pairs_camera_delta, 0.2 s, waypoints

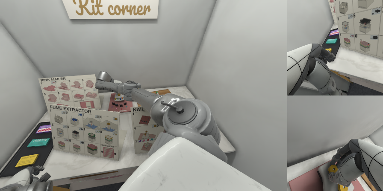R -243 -48 951, 0 75 66, 77 -42 48, 18, tips 16 33 134, 26 67 135, 6 69 135, -11 47 60. L -412 356 392, 0 75 66, 80 40 -45, 104, tips 9 10 133, 25 -112 135, 6 -113 135, -11 -113 131. Base. Head -53 41. Camera 660, 0 -75 -66

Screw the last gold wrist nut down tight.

R: position x=+1 y=+0 z=+0 rotation rx=-0.1 ry=+0.0 rz=-0.2 grip=-14 thumb thumb_x=+0 thumb_y=+2 thumb_z=+0 middle middle_x=+0 middle_y=+0 middle_z=+0 ring ring_x=+0 ring_y=+0 ring_z=+0 | L: position x=+0 y=+0 z=+0 rotation rx=+0.0 ry=+0.0 rz=+0.0 | base forward=+0 left=+0 turn_left=+0.0 | head pan=+0.1 tilt=+0.0
